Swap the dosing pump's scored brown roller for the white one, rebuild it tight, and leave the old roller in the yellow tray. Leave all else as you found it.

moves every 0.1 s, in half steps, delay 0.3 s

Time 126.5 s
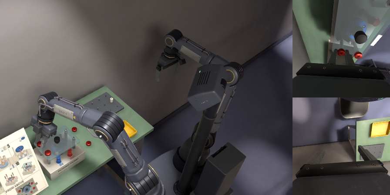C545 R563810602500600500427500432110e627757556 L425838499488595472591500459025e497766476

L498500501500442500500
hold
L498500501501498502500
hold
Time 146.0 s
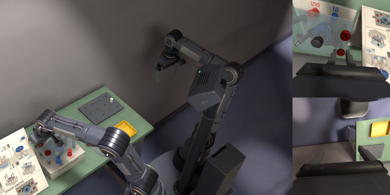C545 R563810602500600500427500432110e626757556 L425837499476595519437500423025e506761452

L501498496500476500500
L501498496500436500500e508494516
L501498496500408500500
L501498497500398500500
L501500497499396498500
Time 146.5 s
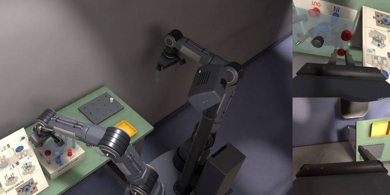C545 R563810602500600500427500432110e627757556 L425837499474595516448500415025e507760453

L501500497500390500500e481506555
L501500497500388500500
L501500497500386500500
L502500499500384500500
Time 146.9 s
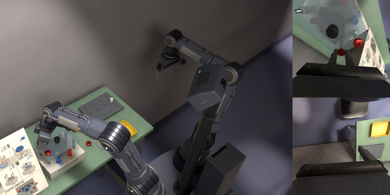C545 R563810602500600500427500432110e627757556 L425837499470595493523500403025e504761462

L502500499500384500500
L500500500500386500500
L500500500500384500500
L498498501500394500500
